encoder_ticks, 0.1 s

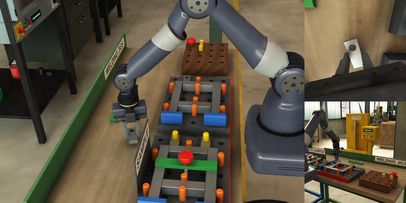R joints -4 53 80 0 47 77, 559 32 32, 0 0 -100, -96 -29 0, 29. Torso joints 526. Base. Camera 262 1059 842, 17 -82 -54, -98 -17 -6
2007,2647,2957,2047,2588,2921,29,526,0,0,2048

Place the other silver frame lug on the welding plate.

2023,2577,2980,2047,2635,2911,19,526,0,0,2048
